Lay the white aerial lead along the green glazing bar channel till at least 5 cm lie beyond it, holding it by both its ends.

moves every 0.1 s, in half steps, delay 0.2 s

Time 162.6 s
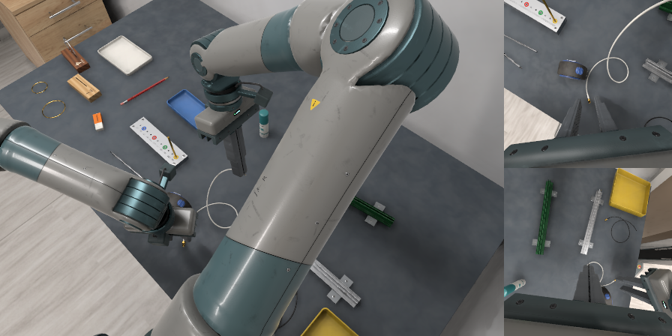C558 R486672353509595472439483423001e528561319 L450701329501598517600500491032e370614339

L500508500500502500500
L500522500
L501542502500504500500
L501552502
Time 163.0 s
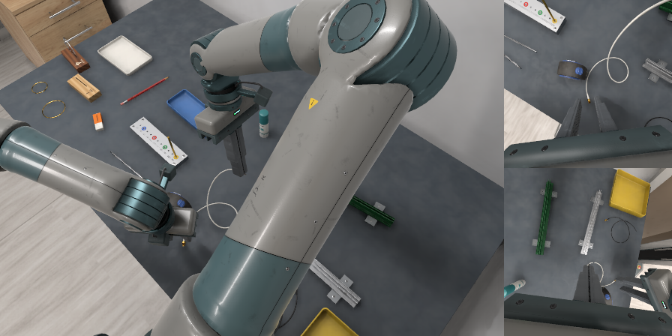C558 R486672353510595471439483423001e528561319 L450702329501598517600500491032e370614339

L499546503
L500530500
R499496496 L500514500
hold
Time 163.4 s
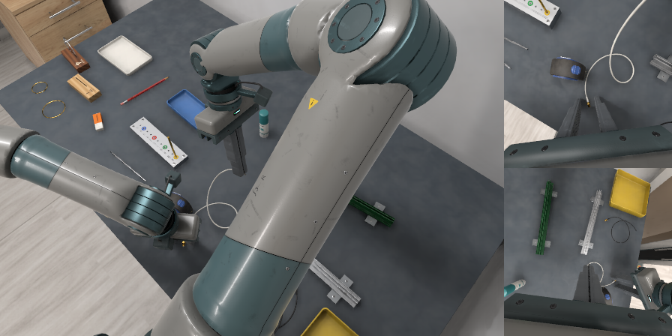C558 R486672353510595471439483423001e528561319 L450710329501599517599500489032e370620339

hold
R499498498 L498498497500500500468
hold
hold
